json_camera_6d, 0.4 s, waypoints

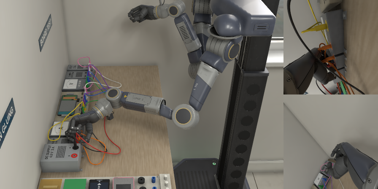R -62 -357 1755, -88 47 4, -24 -53 81, 10, tips 18 29 107, 18 65 108, 7 43 74, -10 40 66, -21 39 59. L -253 189 1444, -17 87 -46, 98 11 -14, 9, tips 18 -30 107, 18 -65 108, 6 -43 74, -10 -40 66, -22 -40 59. Base. Camera 999, 1 -84 -55
{"right": {"position": [-0.062, -0.357, 1.755], "rotation": [-0.402, -0.704, -0.585, -0.243, -0.534, 0.810], "gripper": 0.010, "thumb": [0.018, 0.029, 0.107], "index": [0.018, 0.065, 0.108], "middle": [0.007, 0.043, 0.074], "ring": [-0.010, 0.040, 0.066], "little": [-0.021, 0.039, 0.059]}, "left": {"position": [-0.253, 0.189, 1.444], "rotation": [0.067, 0.478, 0.876, 0.984, 0.114, -0.138], "gripper": 0.009, "thumb": [0.018, -0.030, 0.107], "index": [0.018, -0.065, 0.108], "middle": [0.006, -0.043, 0.074], "ring": [-0.010, -0.040, 0.066], "little": [-0.022, -0.040, 0.059]}, "base": [0.000, 0.000, 0.000]}

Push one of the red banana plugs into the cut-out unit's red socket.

{"right": {"position": [-0.062, -0.357, 1.755], "rotation": [-0.401, -0.706, -0.584, -0.244, -0.532, 0.811], "gripper": 0.010, "thumb": [0.018, 0.029, 0.107], "index": [0.018, 0.065, 0.108], "middle": [0.007, 0.043, 0.074], "ring": [-0.010, 0.040, 0.066], "little": [-0.021, 0.039, 0.059]}, "left": {"position": [-0.253, 0.182, 1.440], "rotation": [0.077, 0.458, 0.886, 0.985, 0.101, -0.137], "gripper": 0.009, "thumb": [0.018, -0.030, 0.107], "index": [0.018, -0.064, 0.108], "middle": [0.006, -0.044, 0.074], "ring": [-0.010, -0.040, 0.065], "little": [-0.021, -0.039, 0.060]}, "base": [0.000, 0.001, 0.000]}
